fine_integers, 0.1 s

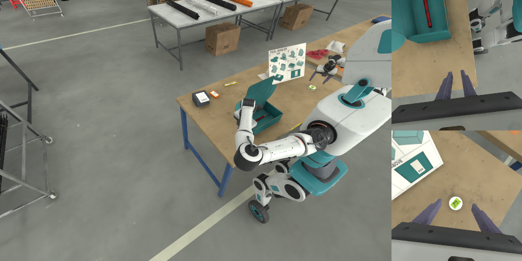R 450 -708 870, 20 -35 -92, -86 -50 1, 96. L 337 294 926, 0 -14 -99, -100 0 0, 26. Base. Camera -32 857 1721, 53 -33 -78, -53 -85 -1
45046,-70777,87021,25021,-14326,5213,9552,33746,29388,92640,21497,-21496,1566,2600,0,0,0

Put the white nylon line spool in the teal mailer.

45195,-70639,87057,24995,-14322,5271,9552,33737,29415,92643,21497,-21495,1558,2600,3,22,5
